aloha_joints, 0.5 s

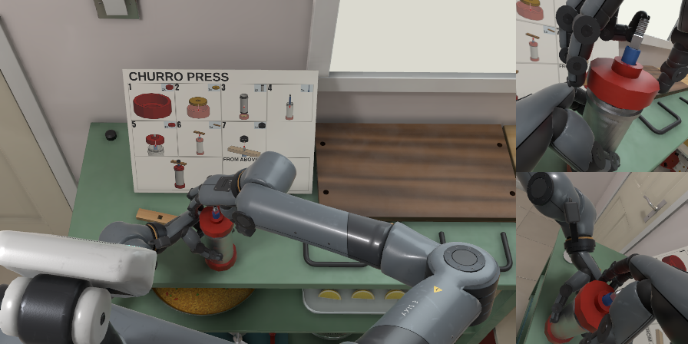R joints 65 45 -82 111 72 -40 -4, 472 55 172, 0 -2 -100, 12 99 -1, 80, tips 17 -2 124, 28 95 125, 6 95 124, -13 40 66. L joints -11 24 -29 109 38 -29 37, 471 53 76, 4 -78 -62, -100 -5 0, 47, tips 17 -14 124, 26 -76 124, 6 -80 125, -14 -43 56. Torso joints 779. Base. Camera -59 -193 1223, 52 17 -84, 31 -95 0
[-0.198, 0.416, -0.513, 1.903, 0.669, -0.513, 0.654, 0.49, 0.017, -0.014, 0.124, 0.026, -0.076, 0.124, 0.006, -0.080, 0.125, -0.014, -0.043, 0.056, 1.127, 0.788, -1.438, 1.937, 1.259, -0.705, -0.064, 0.83, 0.017, -0.002, 0.124, 0.028, 0.095, 0.125, 0.006, 0.095, 0.124, -0.013, 0.040, 0.066, 0.779, 0.000, 0.000, 0.000]

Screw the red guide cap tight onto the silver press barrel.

[-0.197, 0.418, -0.512, 1.903, 0.674, -0.514, 0.654, 0.34, 0.019, -0.040, 0.119, 0.027, -0.064, 0.122, 0.005, -0.065, 0.121, -0.013, -0.042, 0.057, 1.205, 0.527, -1.294, 1.497, 1.934, -1.237, -1.331, 0.84, 0.017, -0.002, 0.124, 0.028, 0.095, 0.125, 0.006, 0.095, 0.124, -0.013, 0.040, 0.066, 0.779, 0.000, 0.000, 0.000]
